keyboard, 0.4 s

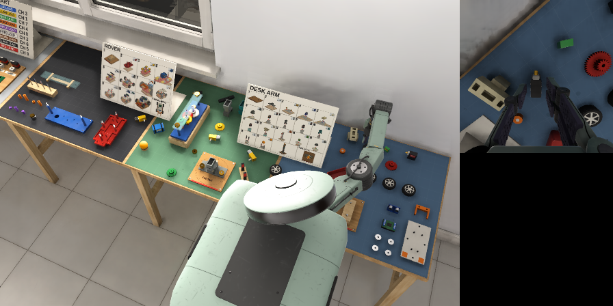R 594 1617 1175, 0 100 0, 49 0 -87, 36. Base. Camera 1669, -3 82 57, 100 3 0

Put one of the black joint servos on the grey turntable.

> f11
